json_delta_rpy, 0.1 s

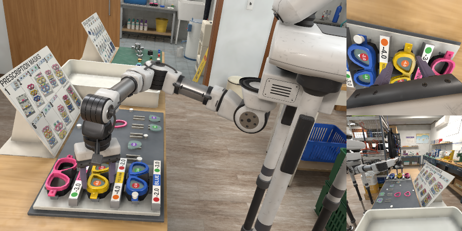R 599 365 70, 0 0 -100, 71 71 0, 63. Base. Camera 252 901 619, 25 -85 -46, -94 -33 11

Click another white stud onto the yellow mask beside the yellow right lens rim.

{"arm": {"position": {"x": 1.0, "y": -1.0, "z": 7.1}, "grip": 0.66}}
